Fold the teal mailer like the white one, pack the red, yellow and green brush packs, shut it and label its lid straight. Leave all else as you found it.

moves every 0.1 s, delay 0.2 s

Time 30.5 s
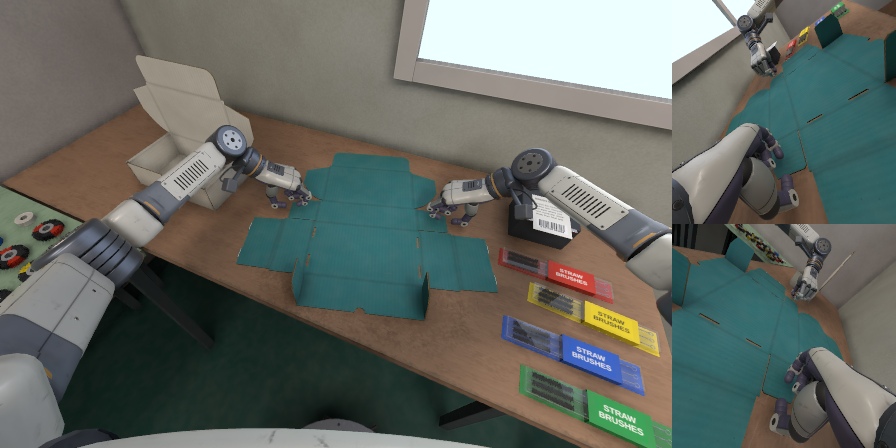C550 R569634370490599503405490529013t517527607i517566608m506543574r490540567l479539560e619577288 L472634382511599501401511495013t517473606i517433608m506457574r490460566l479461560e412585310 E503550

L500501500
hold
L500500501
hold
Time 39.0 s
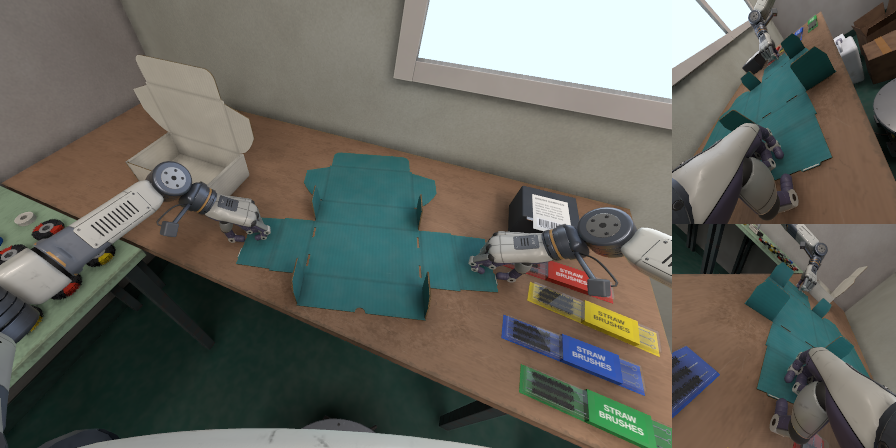C550 R585637334491599503405490529013t517527606i518566607m506543574r490540567l479539560e639566256 L449637357510599501401510494012t517473606i518434607m506457575r490460566l478461560e384586286 E503550

Rt501502501 L509480499
L515478498t501497498
Rt502503500 L521476498t501495497
L529478497t502494497
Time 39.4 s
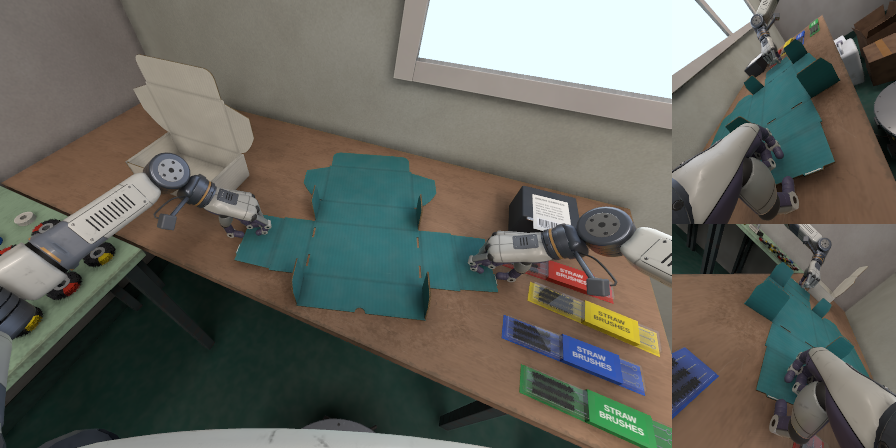C550 R585637334491600503405490529015t517526607i517567608m506543574r490540567l479539560e639566256 L451631357510599501401510494016t517476609i517433608m506457575r490460566l478461560e384584287 E503550

L535484495t501493497
Rt502504499 L539494495t501493498e512502513
Rt502505499 L539503495t501494498e514504513
L536512496
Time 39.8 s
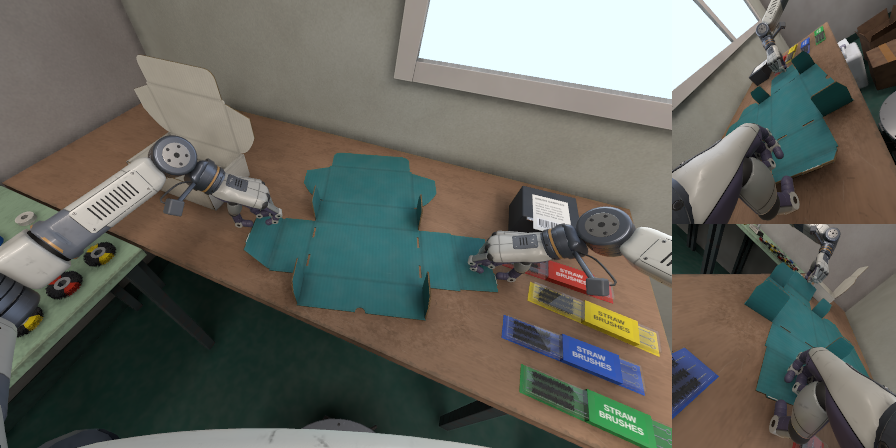C550 R585637334491600503405490529015t517525607i517567608m506543574r490540567l479539560e639566256 L460620356510599501401510494014t517474605i517433608m506457575r490460566l478461560e386582291 E503550

Rt501503500i500498500m500500499r500500499l500500499 L531519497t501500502
Rt501505499i501496499m500500497r500500497l500500497 L527525497t501503504
Rt501504499l501500497 L520524498t500504504
Rt501504499m500500497r500500497 L504503500t500504504
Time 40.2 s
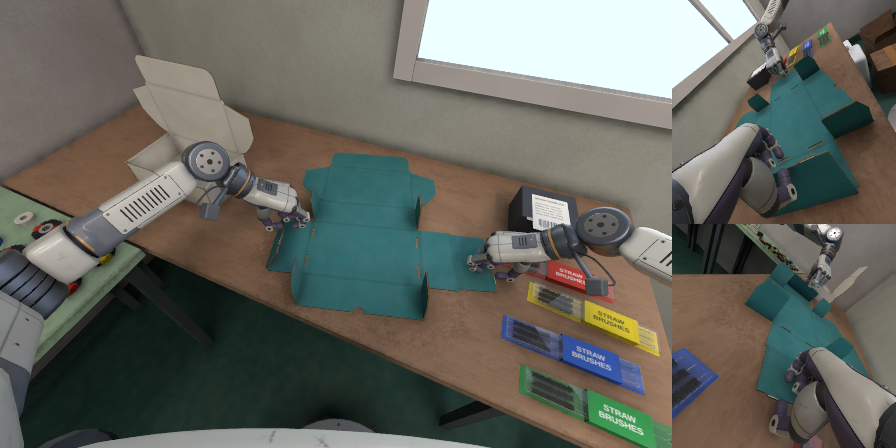C550 R585637334490599503405490529014t517526606i517567607m506543574r490540566l479539560e638566256 L475623354510599501401510494007t518467602i517433608m506457575r490460566l478461560e392585295 E503550

Ri500499500m500500497r500500497l501501498 L486479502t500504503
Rt500502501m500500497l500500498 L474469503t500503502
Ri499501501r500501498l500501499 L471472503t500502501
Rt500500501r500501500 L483476502
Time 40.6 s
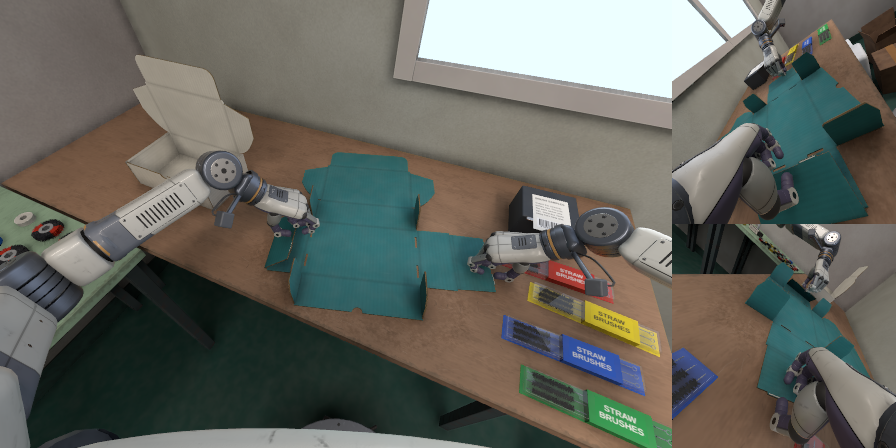C550 R584637334490599503405490529010t517528605i518563606m506544570r490540563l479540556e638566256 L477625353510599501401510494012t518472607i517433608m506457575r490460566l478461560e393586296 E503550

Rt501499501m500500501l500500501 L500479500500500502500
Rm500500502r500500502l500499502 L523486496499500503500t499499499
Rm500500503 L541494493499500504500t499499498
Ri500503501r500500502 L549498491500500504500e526500523
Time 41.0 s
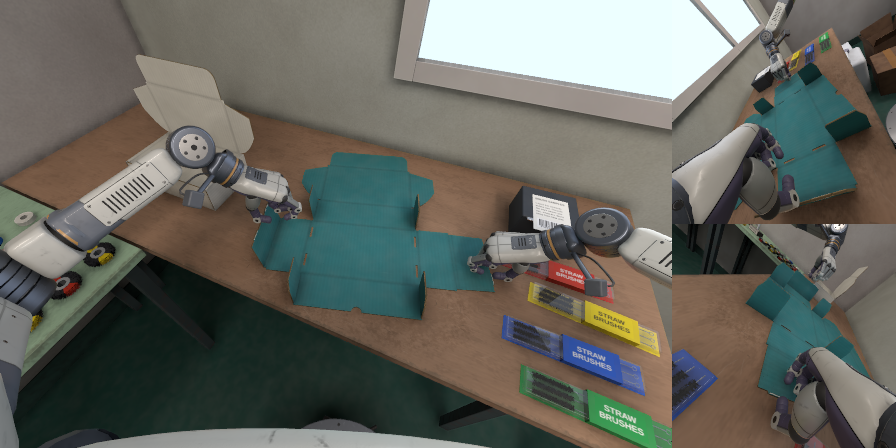C550 R584637334490599503405490529009t517529606i518563607m506543569r490541562l479540555e639566256 L470614354510600501401510494014t518474608i517433608m506457575r490460566l478461560e389581295 E503550

Rm500500502l500500501 L550498491500500504500
L550497491500500504500
Rm500500501r500500501 L549498491500500504500
Rl501500501 L548498491500500504500
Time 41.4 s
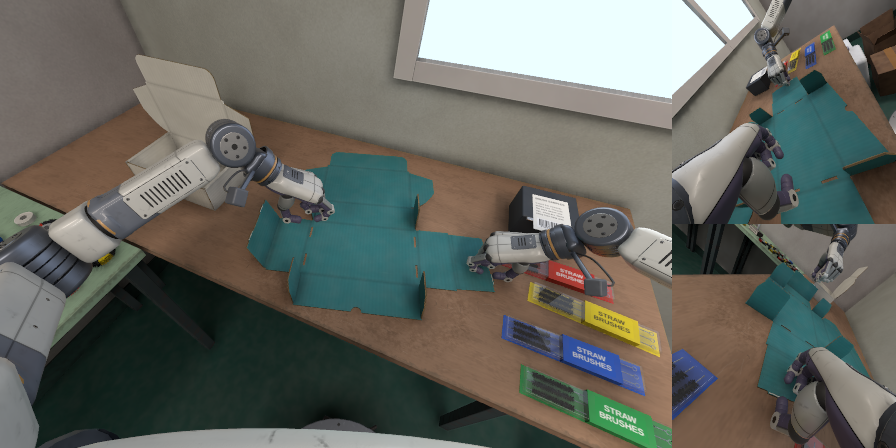C550 R584637334490599503405490529010t517529606i518565607m506543572r490540564l478539557e639566256 L489612350504600500400504494013t517473606i517433608m506457575r490460566l478461560e399581304 E503550

Rm500500501 L546498491500500503500
Rt500499501 L529498495500500502500
Ri499501501
Rt500498501i499502501m500500501r500500501l500500501 L500500501
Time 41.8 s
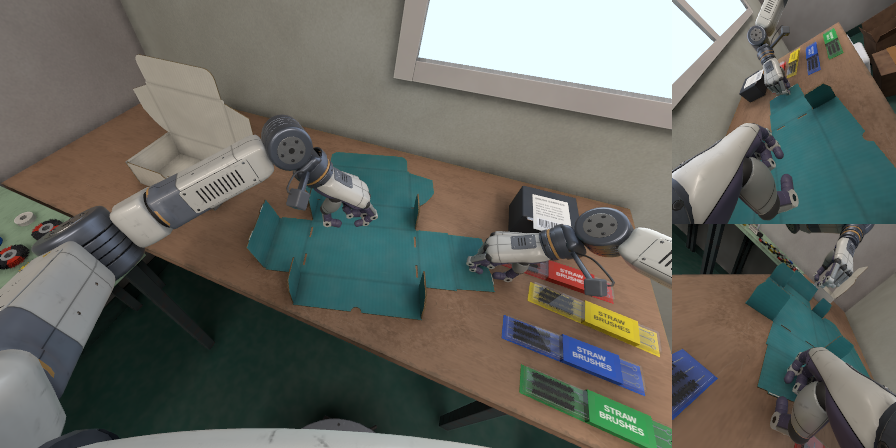C550 R584637334490599503405490529010t517529606i518565607m506543573r490540565l479539558e639566256 L509611346498600500400498494013t517473606i517433608m506457575r490460566l478461560e415581313 E503550

hold
Rt501498501
Lt500504505i499492503m500499504r500500501
Rt501498502i499502502 Lt501522515i498476509m498488524r499498515l501501504
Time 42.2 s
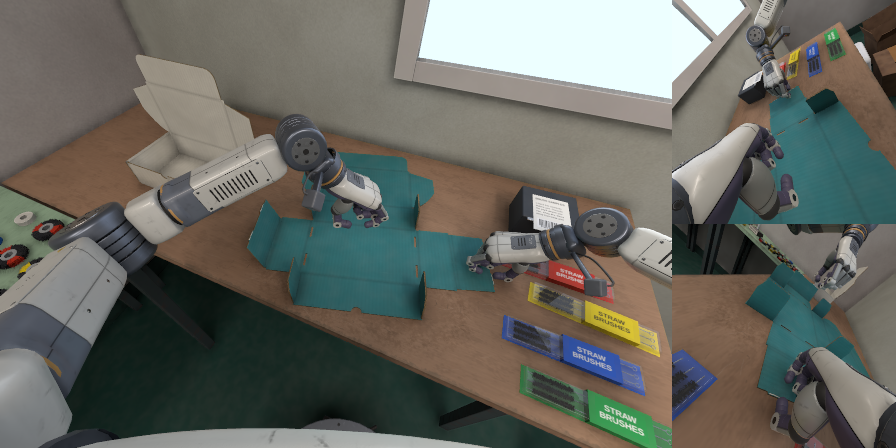C550 R584637334490599503405490529011t517528605i518565607m506543574r490540566l479539559e639566256 L512610346497600500400497494013t517473606i517433608m506457575r490460566l478461560e418581314 E503550

Lt500543512i501457505m497454539r497476541l499493529
Rt501497502i499503502 Lt497554495i503455498m498423528r494435544l494459545
Li505465492m500428506r498420522l488422524
Lt497520488i504480492r501437496l491425492
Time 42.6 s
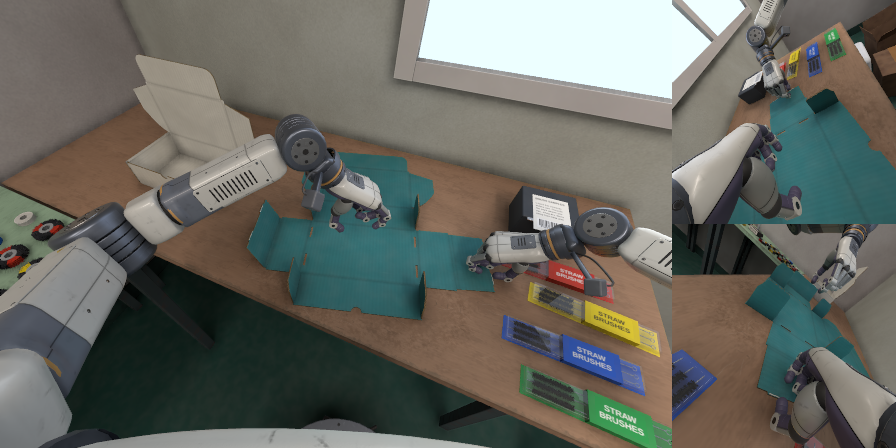C550 R584637334490599503405490529011t517528606i517566607m506543574r490540566l479539559e639566256 L512610346497600500400497494057t518496621i515407617m504442602r489457587l479462570e417581314 E503550

Rt501497502 Lt500506494l498461482
Ri499503502 Lt501503497r501489494l502489489
L500504501t501501498l501496495
L499522501l500495494
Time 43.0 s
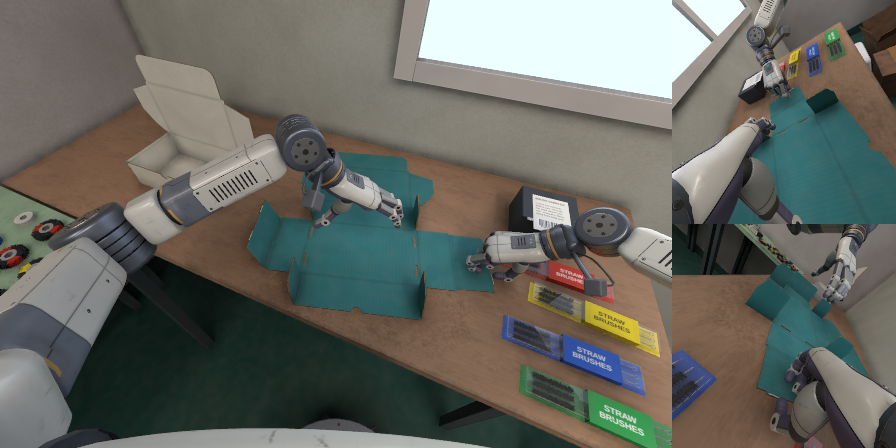C550 R584637334490599503405490529012t517528606i517566607m506543574r490540566l479539559e639566256 L512610346497600500400497494096t514536608i521371608m504371609r488373607l469381591e417581314 E503550

L497542502r500499499
L496552502
L496550502
L498538502
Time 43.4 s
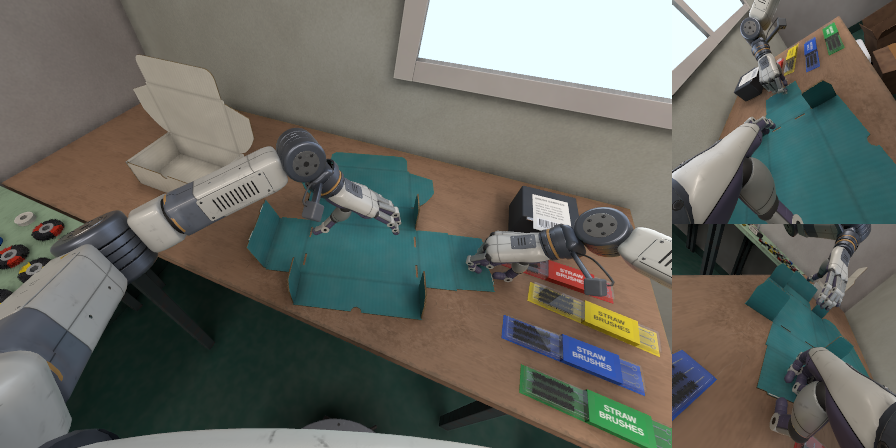C550 R584637334490599503405489529012t517528606i517566608m506543574r490540566l479539559e639566256 L511619346497600500400497494096t515536606i521370607m504370608r488369605l469375583e417585312 E503550

Rt501497502 L500527501e500508495
Ri499503502 L501520500e501505497
R500504499 L500518500e501505497
R496505501 L499516499
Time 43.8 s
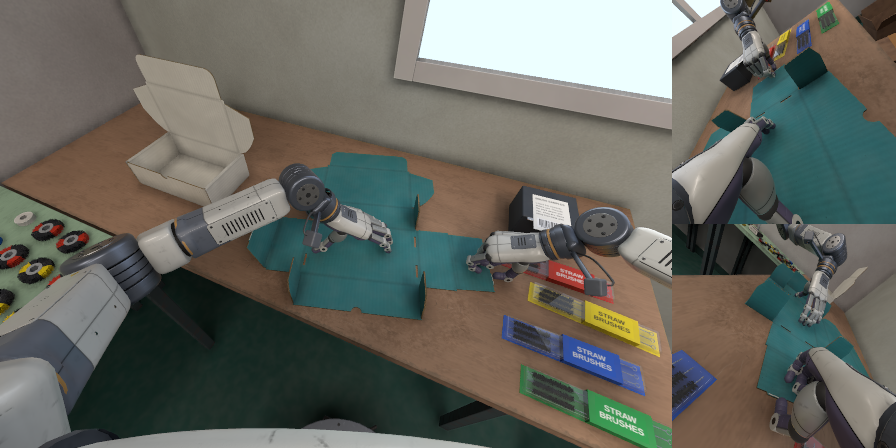C550 R584637334490599503405489529012t517528606i517566608m506543574r490540566l479539559e639566256 L510636347497600500400497494096t515536606i521370607m504370608r488369604l469375583e417592308 E503550

R493504503t502497501 Li500501500
R493497503t502499501 L499513500i500502500m500504504
R494490502i500501500 Lm500504505
R494484502t501502499i500498499 Lt500499502m499505505
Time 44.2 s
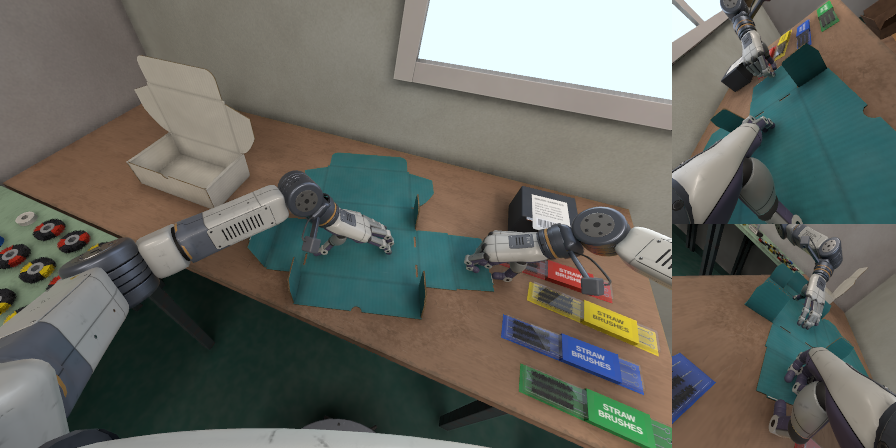C550 R583637335490599503405490529016t517525608i517568609m506543574r490540566l479539559e638566258 L511638348500600501400501494096t515537605i521369606m504367605r488369604l469375583e416593308 E503550

R492481502t501504497 L499513499i500501501m499505506
R486479503t501506497i500498499 Lm499506506
R479477504t501508496i500499499 Lt499498502i500501502m498506506
R472479504t501510496
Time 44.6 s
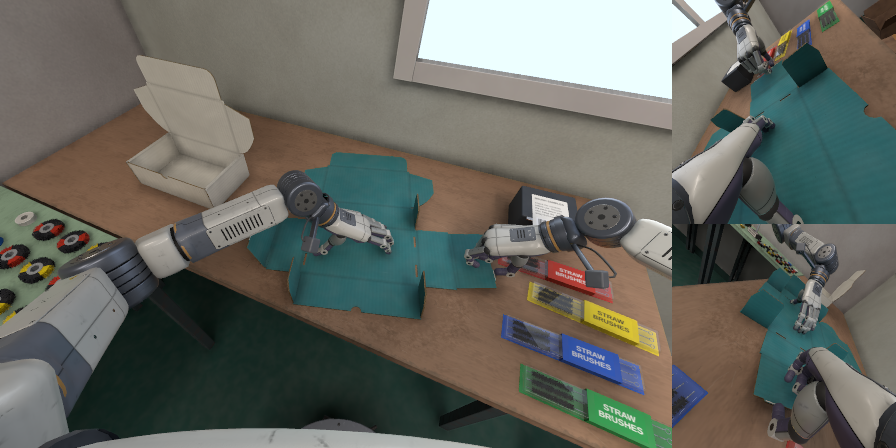C550 R581631335490599503405490529020t517521609i517568609m506543574r490540566l479539559e639565257 L510637348501600502400501494096t516537605i521370606m505367606r488369604l469375583e416593308 E503550

R465485505t501512495 Lm498507506
R461495506
R461505507e492508520 Lm499508506
R465514507t501502503
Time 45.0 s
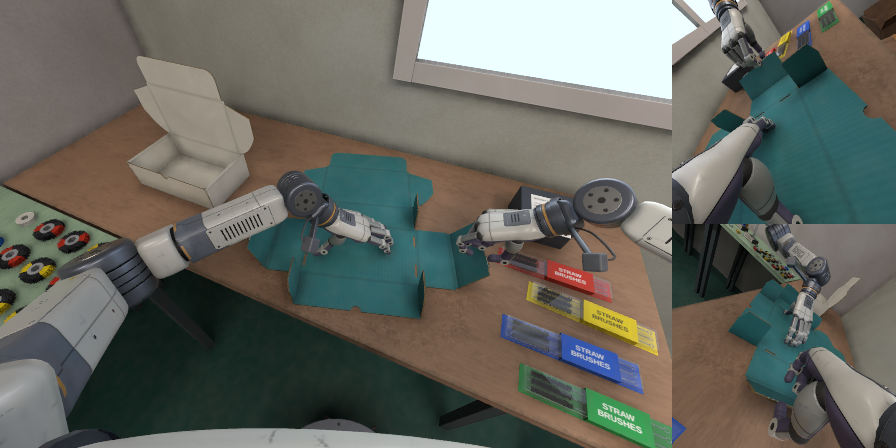C549 R573620336491600504405490529016t517524604i517567608m506543574r490540566l479539559e638564260 L510637348501600502400501494096t515537606i521370607m504367607r488369604l469375583e416593308 E503550

R470519506t500497504 Lm499509507
R474525505t500495503
R479525504t500496503 Lm499510507
R487518503t500496503 Lt499497503i500501500
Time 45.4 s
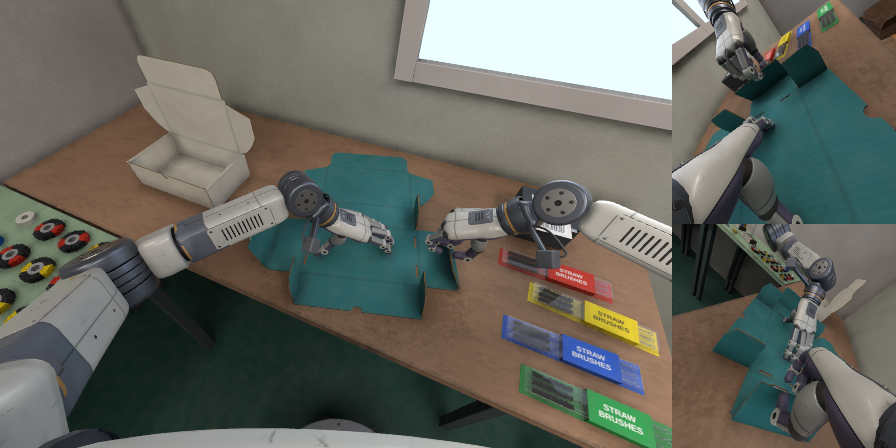C550 R558624337490600503405490529008t518532604i517567608m506543574r490540566l479539559e635568268 L511637348501600502400501494096t515537605i521370607m504367607r488369604l469375583e416593307 E503550

R497506502 Lm498511507
R508489501 Li500501500
R516476500
R523471500t499499501 Lm498512507
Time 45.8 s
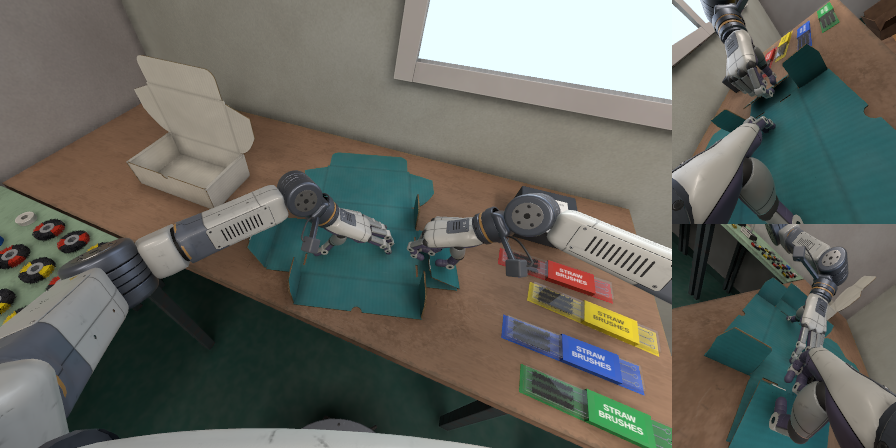C550 R552630338490599503405490529013t518528606i517567608m506543574r490540566l479539559e632572271 L511637348501600502400501494096t515537606i521371607m504368607r488369604l469375583e416593307 E503550

R526473499
R527474499
R527475499500499501500t500501500 Lm499512508
R527484503501497506500t500501499 Lm499513508
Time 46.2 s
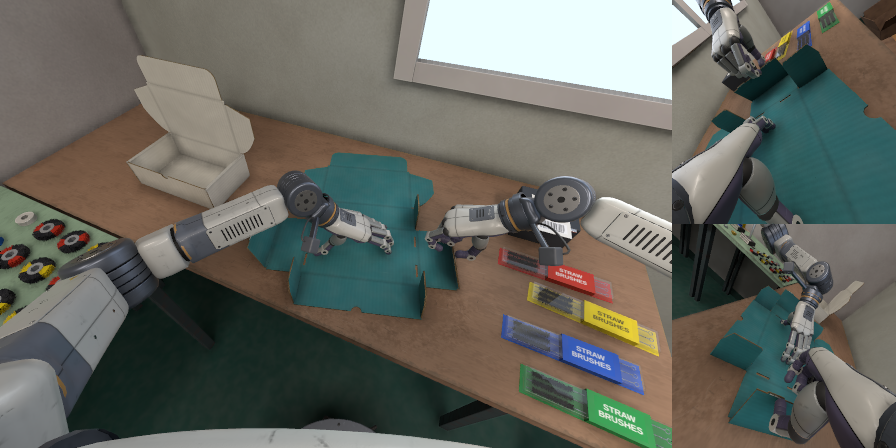C550 R560619337490599503405490529014t517526607i517567608m506543574r490540566l479539559e636566266 L511637348501600502400502494096t515537605i521371607m504368607r488369604l469375583e416593307 E503550

R528492508502494511500 Lt499496504
R529497510502493513500 Li500499500
R527498510503494513500e501501496 Lm498514508
R517500507502496508500
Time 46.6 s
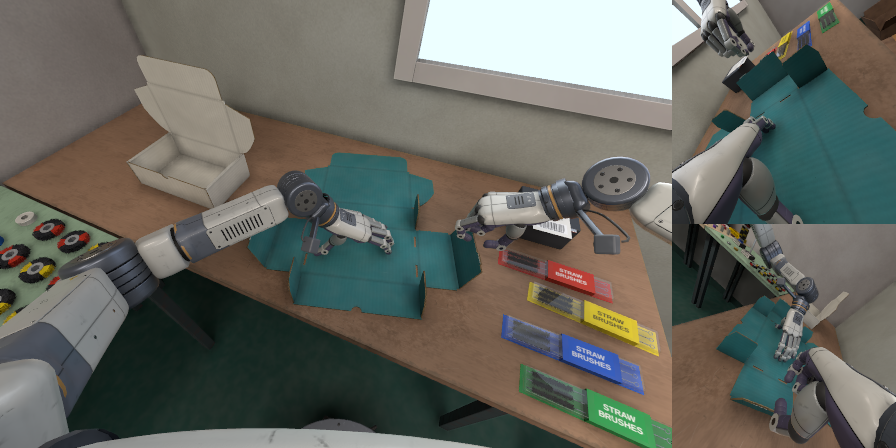C550 R571611338482598505405481524013t517527607i517567608m506543574r490540566l479539559e639563260 L511637348501600502400502494096t515537606i521371607m504368607r488369604l469375583e416593308 E503550

hold
R500502502 Lm499515508
hold
hold
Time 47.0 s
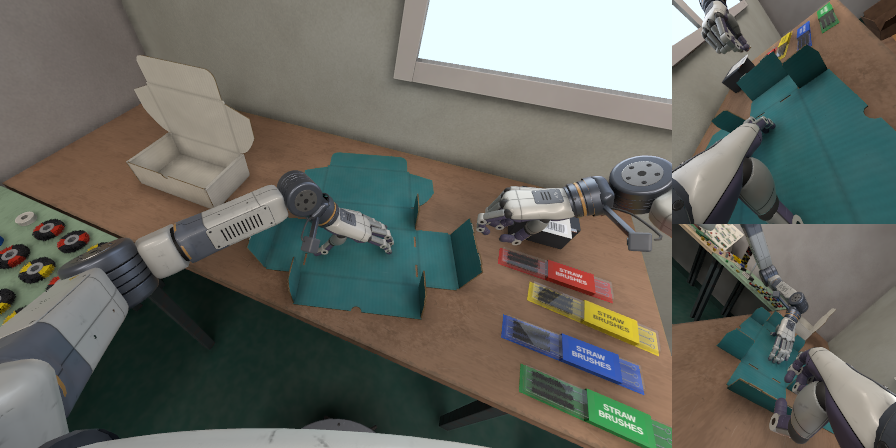C550 R578609340470595506407469518013t517527606i517567608m506543574r490540566l479539559e639563259 L511637348501600502400502494096t515537606i521370607m504368607r488369604l469375583e416593307 E503550

hold
R501502503 Lt499495504m499516508
R501503503
hold
hold
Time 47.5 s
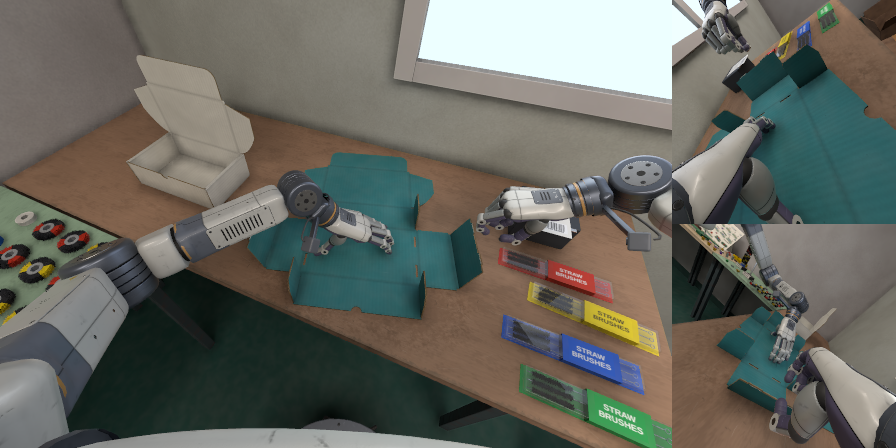C550 R578609340470595506406470518013t517527606i517567608m506543574r490540566l479539559e639563260 L511637348501600502400502494096t515537606i521370607m504368607r488369604l469375583e416593307 E503550

Lm499516508
Lm499517509
Rt500500501i500501502
Rt501494509i498509511 Lt498495504
Rt500480517i497523517
Rt499470515i498530512 Lm499518509
Rt500471507i500523504
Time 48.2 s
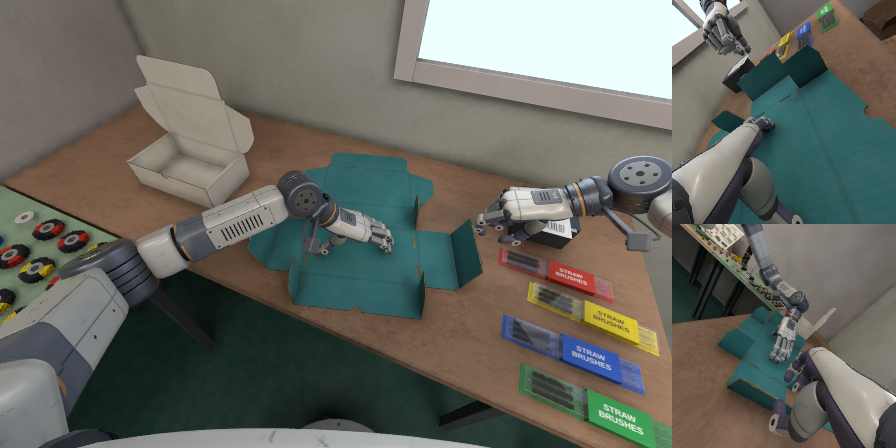C550 R578610340470595506406470518020t518523613i516574617m506543574r490540566l479539559e639563260 L511637348502600502400502494096t515537605i521370607m504368607r488369604l469375583e416593307 E503550

Rt499481500i501511500
Rt498491499i501506499
Rt498496499
Lm499519509
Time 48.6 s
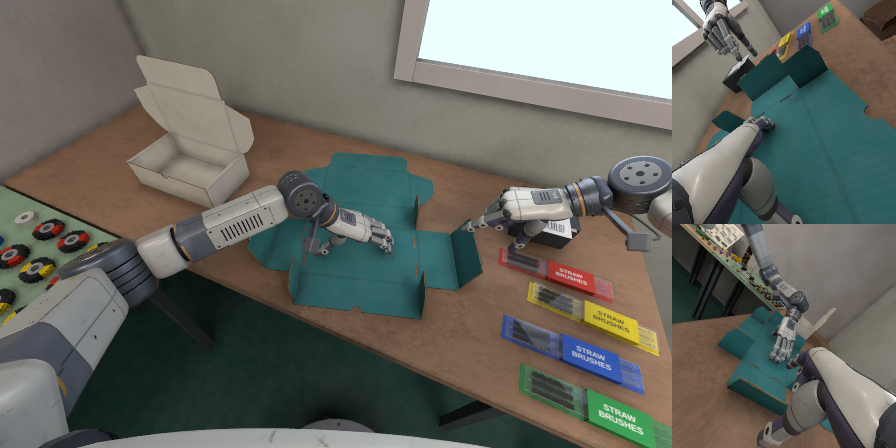C550 R578610340470595506406470518068t517490624i515603625m506543574r490540566l479539559e639563260 L511637348502600502400502494096t515537605i521370607m504369608r488369604l469375583e416593307 E503550

hold
Rt500512501i500488501
R500502502t500514501
Rt500513501i500487500
R499503502i500488500
Rt500506499i500487500 Lm499520509
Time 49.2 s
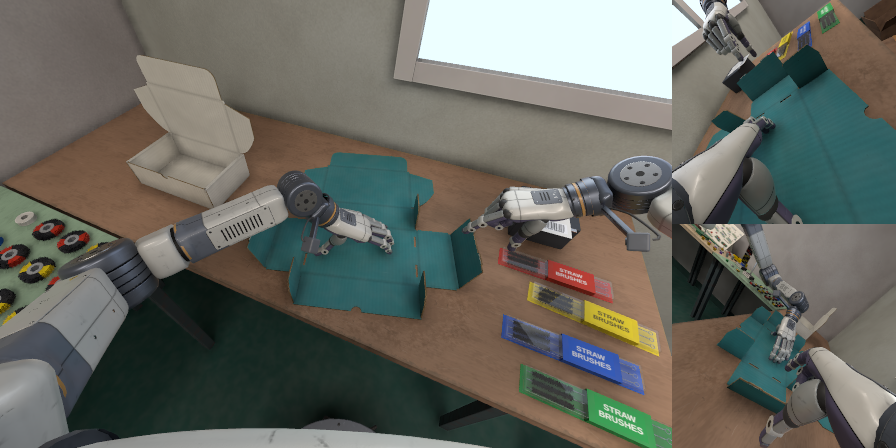C550 R578610340470595506406470518057t515497625i515594625m506543574r490540566l479539559e639563260 L511637348502600502400502494096t515537605i521370607m504369608r488369604l469375583e416593307 E503550

R500503502499500499500t500510499i500487500
R500503502t500511500i500488500
Rt500511500i500490500
R500503502t500510500i500496500
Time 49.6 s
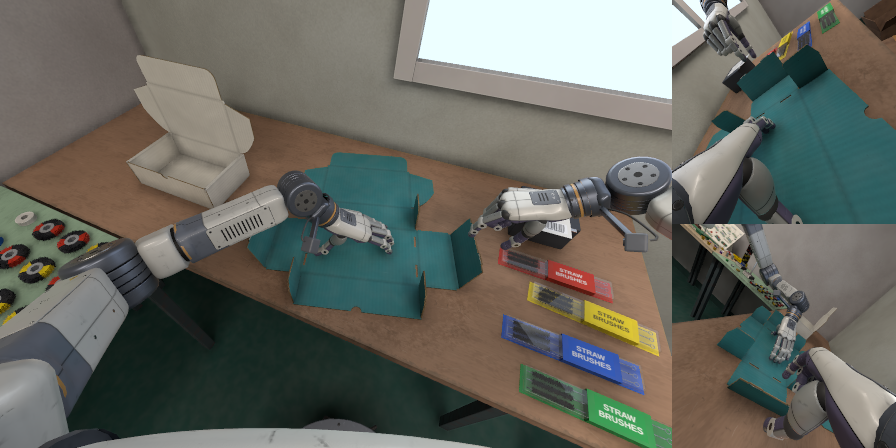C550 R578610340471595506406470518038t515508624i515579625m506543574r490540566l479539559e638563260 L511637348502600502400502494096t515537605i521370607m504369608r488369604l469375583e416593307 E503550

R500503502500500499500t500509500i500497500 Lm499520509
Rt500501500i500496500
R500502502t501510498i502485497m500500498r500500498l500500498
R500503502t500503499i500497499m500500501r499500500l500499500 Lt499494504
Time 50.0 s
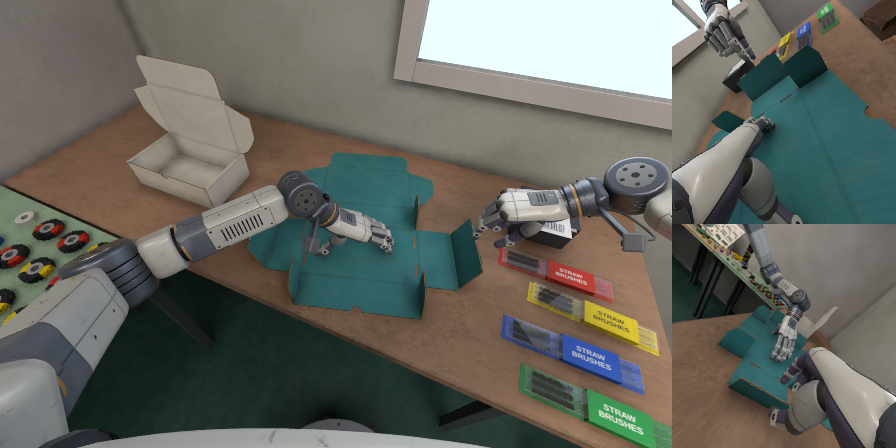C550 R577611340472596506406471518021t515521624i515570625m506543574r490540566l479539559e638564260 L511637348502600502400502494096t515537605i521370607m504369608r488369604l469375583e416593307 E503550

R500503502499500499500t501513498i501491498m500500499r500500499l500500499 Lm499521509
Rt499499501i498508502m500500501r500500501l500500501
Rr500500501 Lt499494505
R500502502
